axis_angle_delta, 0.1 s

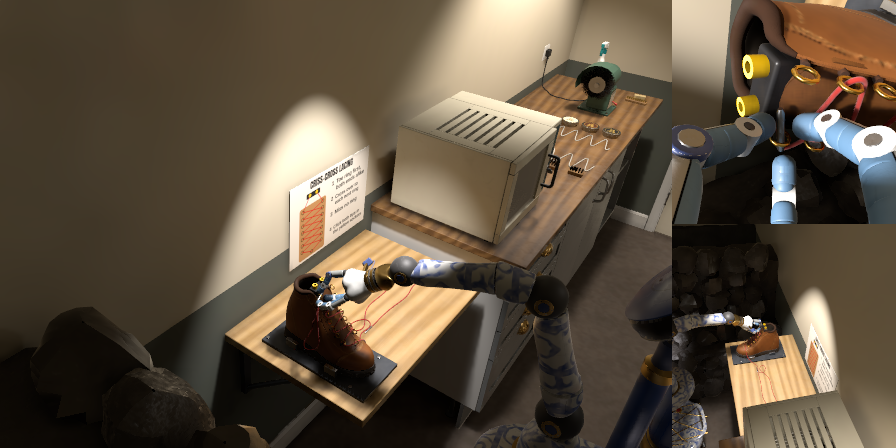R 693 55 1024, 81 12 -58, -58 31 -75, 22, tips 0 -15 147, 13 8 146, -23 13 146. Base. Camera 121 1125 2038, 38 -75 -54, -87 -48 5

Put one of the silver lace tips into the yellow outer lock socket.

position: 0.0 -0.1 0.2; rotation: -0.97 -0.26 0.01 0.5; gripper: 2.2; thumb: 0.0 0.1 -0.1; index: 0.0 0.0 0.0; middle: 0.0 0.0 0.0
base: 0.0 0.0 0.0
